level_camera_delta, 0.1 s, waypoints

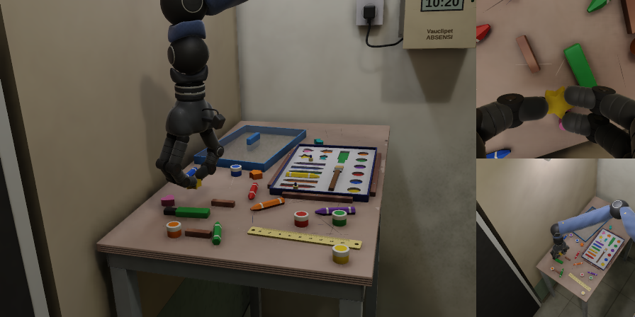R -112 377 971, -4 100 1, -68 -2 -73, 14, tips 0 -19 159, 15 18 160, -15 18 160. Base. Camera 437, -2 32 95, 100 5 0

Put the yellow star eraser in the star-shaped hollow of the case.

R577500577501504499486t500505498i500497499m500497499 B500501500
